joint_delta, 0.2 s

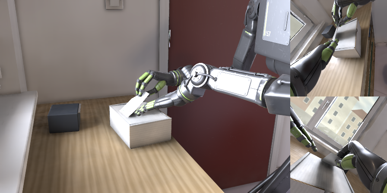R joints 5 18 -26 108 -14 -20 33, 535 -78 149, 71 28 -64, 61 20 77, 0, tips 15 43 123, 20 53 125, 4 55 125, -12 51 120, -28 51 109. L joints 49 44 -71 110 42 -48 30, 468 80 95, 6 -11 -99, -77 62 -12, 30, tips 56 -104 74, 26 -144 97, 5 -153 102, -18 -145 98, -39 -123 85. Torso joints 445. Base. Camera 614 893 458, -9 -95 -31, -100 9 -1

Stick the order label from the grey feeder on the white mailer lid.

R473492512490484535498500t501508497i500493497m501498499r500500500l500500500 L556491457424654566306499t500500500i500500500r500500500l500500501 B500500500
